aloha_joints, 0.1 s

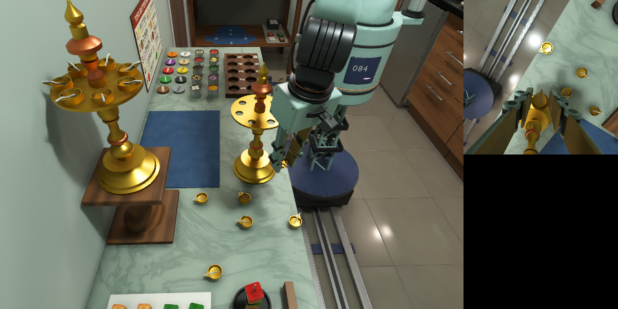R joints 30 48 104 -12 32 135, 661 -405 173, -11 -6 -99, 43 -90 1, 34. Torso joints 274. Camera 1197 -564 726, -71 2 -70, 3 100 1
[0.521, 0.838, 1.819, -0.210, 0.563, 2.363, 0.20, 0.274]

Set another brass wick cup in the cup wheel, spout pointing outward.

[0.523, 0.771, 1.807, -0.183, 0.652, 2.329, 0.00, 0.274]
